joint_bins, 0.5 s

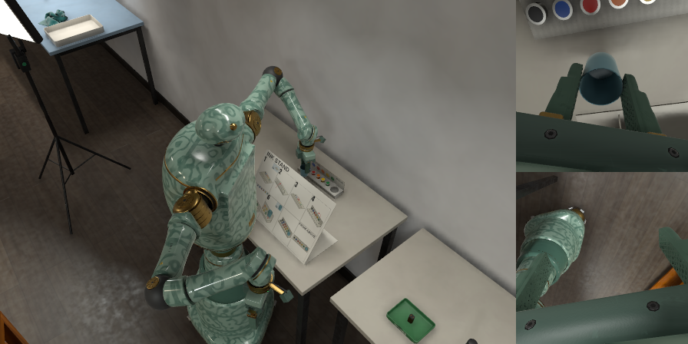R joints 117 84 -89 110 158 -144 85, 352 -448 371, 0 0 -100, 0 -100 0, 110. L joints 23 100 -56 129 91 -66 92, 250 427 102, 0 -1 -100, 59 -81 0, 40. Torso joints 416. Base. Camera 601 -1051 1541, -27 67 -70, 94 34 -3

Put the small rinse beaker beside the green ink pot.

128 128 128 128 128 128 128 255 164 44 156 64 159 30 203 84 128 128 128 128
